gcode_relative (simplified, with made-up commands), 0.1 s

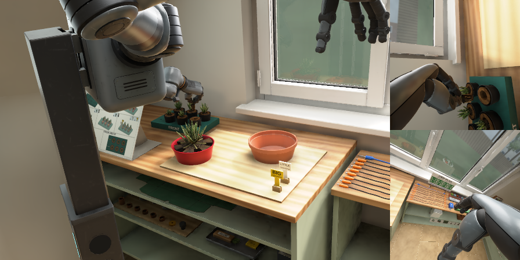R 382 -448 1362, 0 0 -100, 100 0 0, 96, tips 17 -13 122, 29 106 123, 6 107 125, -18 107 121. L 484 527 964, 15 64 -75, -97 23 1, 0, tips 17 -37 123, 24 -51 123, 6 -56 125, -14 -43 57. Base. Camera -189 -998 1520, 37 84 -39, 89 -44 -10

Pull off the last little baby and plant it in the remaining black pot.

T2 G91 G1 X0.2 Y5.3 Z-7.7 A0.0 B0.0 C0.0 S0.0
